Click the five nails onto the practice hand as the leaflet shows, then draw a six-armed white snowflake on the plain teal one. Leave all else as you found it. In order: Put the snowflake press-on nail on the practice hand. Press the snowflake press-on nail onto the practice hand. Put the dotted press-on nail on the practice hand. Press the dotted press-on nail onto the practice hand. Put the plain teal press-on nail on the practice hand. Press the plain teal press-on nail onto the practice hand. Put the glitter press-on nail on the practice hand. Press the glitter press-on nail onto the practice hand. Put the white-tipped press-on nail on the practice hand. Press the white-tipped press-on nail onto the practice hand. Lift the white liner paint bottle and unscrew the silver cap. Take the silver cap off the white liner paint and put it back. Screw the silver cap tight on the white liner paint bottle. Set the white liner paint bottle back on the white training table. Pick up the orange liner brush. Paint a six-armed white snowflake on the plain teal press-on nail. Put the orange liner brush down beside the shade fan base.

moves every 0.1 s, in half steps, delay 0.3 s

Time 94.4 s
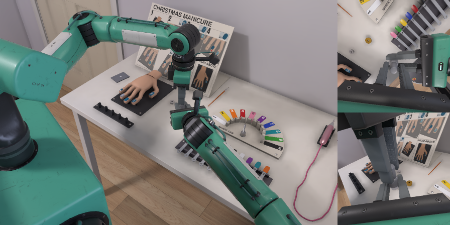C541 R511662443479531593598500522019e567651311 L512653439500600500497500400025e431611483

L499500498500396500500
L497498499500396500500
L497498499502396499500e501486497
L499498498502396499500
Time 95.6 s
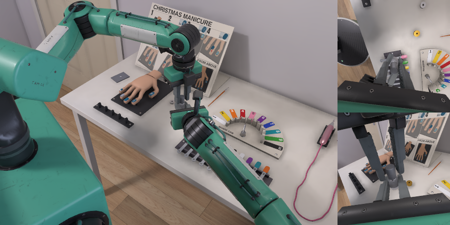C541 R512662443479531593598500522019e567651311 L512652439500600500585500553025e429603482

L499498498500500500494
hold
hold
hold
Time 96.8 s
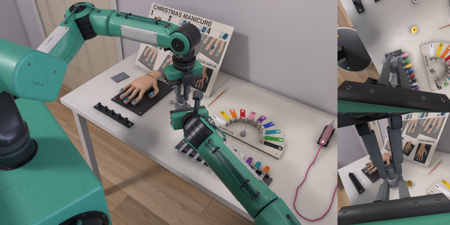C541 R512662443480531593598500522019e567651311 L512652439500600500596500528016e430605483

L499500498500606500500e504510500
L499500498498606501500
L499498498498606501500
L499498498500606500500
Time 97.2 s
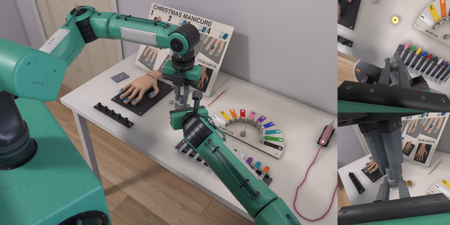C541 R511662443480531593598499522019e567650311 L512652439501600501588500453016e430608483

L498500496500606500500e504510500
L498500496498606501500
L499498498498606501500
L499498498498606501500
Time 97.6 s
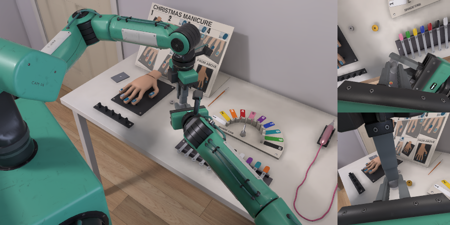C541 R512662443480531593598500522019e567650311 L512652439500600500530500405016e431610483

L499500498500604500500e504510500
L498500496500606500500
L496498497498606501500
L497498499498606501500e504512500
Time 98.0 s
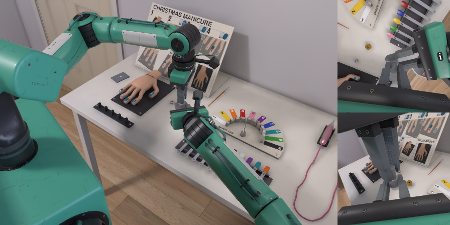C541 R512662443479531593598500522019e567651311 L512652439500600500455500410016e432613483

L499500498500606500500
L499498498500604500500
L498498496501592502500e506510499
L497498499501578502500
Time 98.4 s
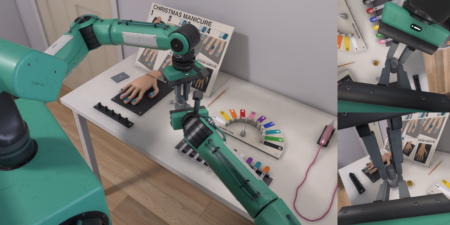C541 R511662443479531593598500522019e567651311 L512652439501600500406500467016e432615484

L497498499500566500500
L497498499498554501500
L497498499501532502500e504496498
L499498498501514502500
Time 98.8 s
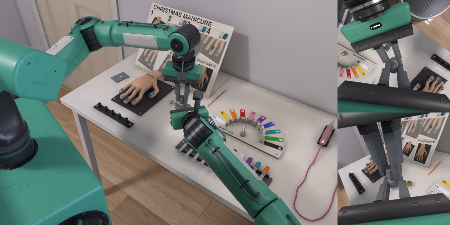C541 R512662443480531593598500521019e567651311 L512652439501600501405500533016e432617484

hold
hold
hold
hold
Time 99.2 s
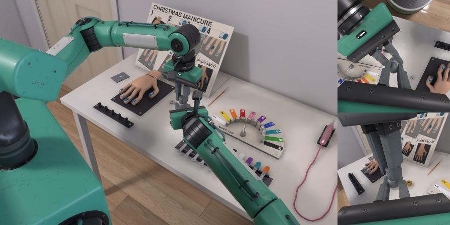C541 R512662443480531593598500521019e567652311 L512653439500600500416500555016e432617484

hold
hold
hold
hold
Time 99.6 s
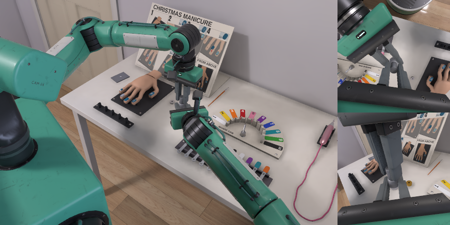C541 R512662443480531593598500521019e567651311 L512653439500600500417500555016e432617484

hold
hold
hold
hold
